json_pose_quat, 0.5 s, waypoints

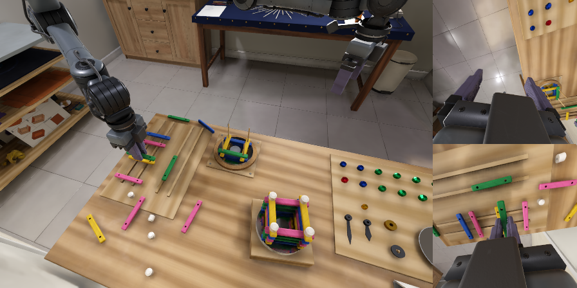R 266 -268 85, 0 -1 -100, 46 -89 1, 13. L 593 270 219, 0 0 -100, 0 -100 0, 94. Base. Camera 705 -351 556, -48 44 -76, 70 71 -3
{"right": {"position": [0.266, -0.268, 0.085], "rotation": [0.003, 0.972, 0.234, 0.001], "gripper": 0.013}, "left": {"position": [0.593, 0.270, 0.219], "rotation": [0.000, -1.000, 0.000, 0.000], "gripper": 0.094}, "base": [0.000, 0.000, 0.000]}

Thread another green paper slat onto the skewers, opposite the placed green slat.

{"right": {"position": [0.336, -0.140, 0.129], "rotation": [0.002, 0.972, 0.235, 0.000], "gripper": 0.010}, "left": {"position": [0.594, 0.270, 0.220]}}
